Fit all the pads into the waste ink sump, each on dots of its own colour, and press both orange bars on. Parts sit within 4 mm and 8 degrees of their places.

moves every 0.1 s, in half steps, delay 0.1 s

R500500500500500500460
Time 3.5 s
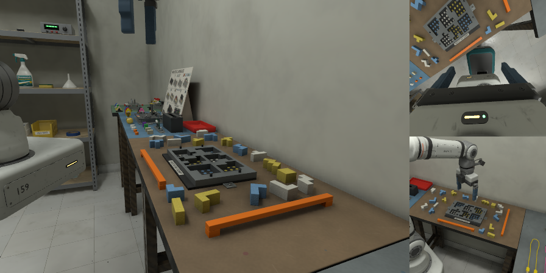C513 R465477372499600501490501400110e375400374

R500506510500498500460
R502518524500496500460
R505534548500494500460
R505552570500490500460
R507562586500488500460
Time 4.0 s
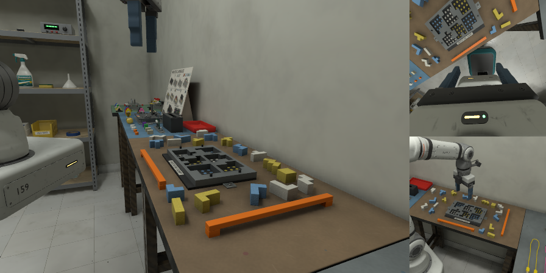C513 R466483379499600500494500400081e376400374

R507568592500488500460
R507570596502486500460
R507570596502486498500
R507570596502488498500
R507570596502488500500
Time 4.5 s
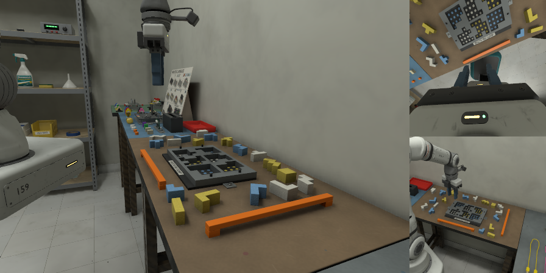C513 R467502404500600500506500400036e388401377

R509570596502486500500
R509570596502486500500
R507570596500486500500
R507570596500486500500
R507572596502488498500
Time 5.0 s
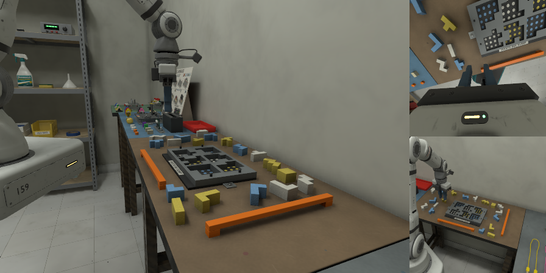C513 R469521430499600499519499402027e405405389

R507572594502488498500
R507566580502488500500
R507560564502490500500
R505546540
R502528518
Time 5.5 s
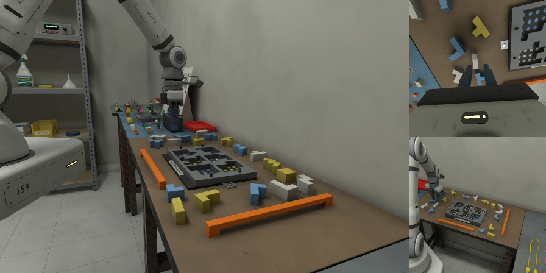C513 R470539451500600499528500404027e419415407

R502510504
R500502500
R500500500500498500500
R500500500
hold
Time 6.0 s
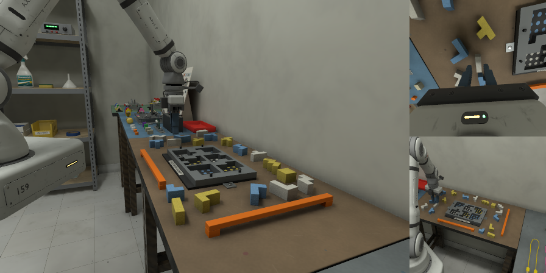C513 R471541452500600500529500404027e421417409

hold
R498510498
R498520496
R500528496
R500530498500500500485
R500524500
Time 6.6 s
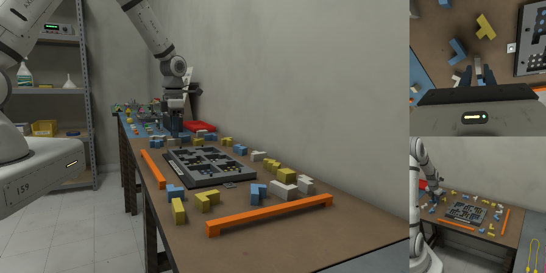C513 R470545452500600500529500404027e423418411

R500512500
hold
R500500500500500500496
hold
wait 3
R500482500
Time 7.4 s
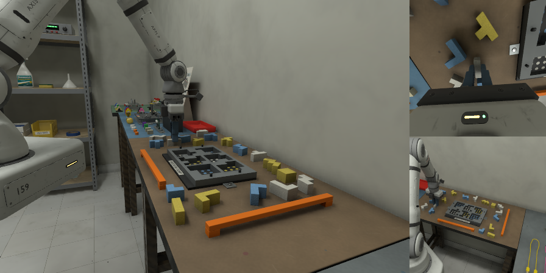C513 R470548452500600500529500404014e424420412

R502464496500504500500
R516448480500516500500
R531444464500532500500
R547462447500548500500
R557486437500558500500
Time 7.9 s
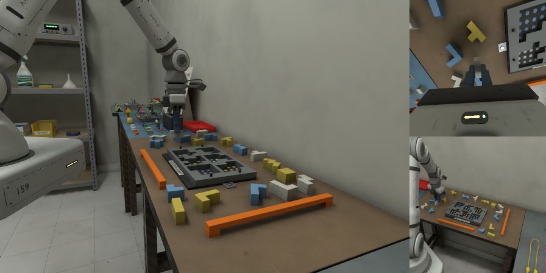C513 R474538448500600500517500401014e421416406

R561498431500560500500
R561500431500562498500
R561500431500562498500
R561500431500562500500
R561500431500562500500
